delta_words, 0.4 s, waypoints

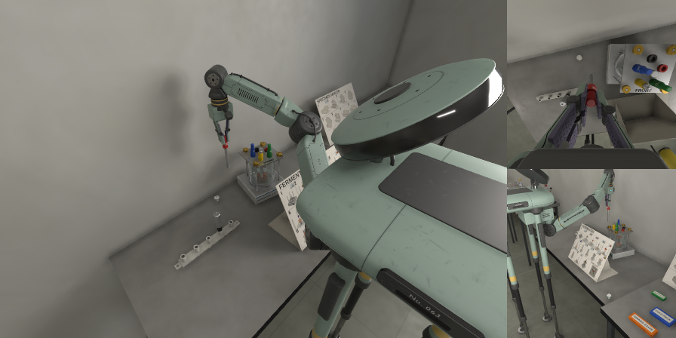R -142 491 849, -1 100 0, 86 0 51, 13. Base. Camera 862, -3 61 79, 100 4 0

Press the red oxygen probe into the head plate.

R right 97 up 40 away 115 tipaway 5 tipleft 2 close 13 B500500500
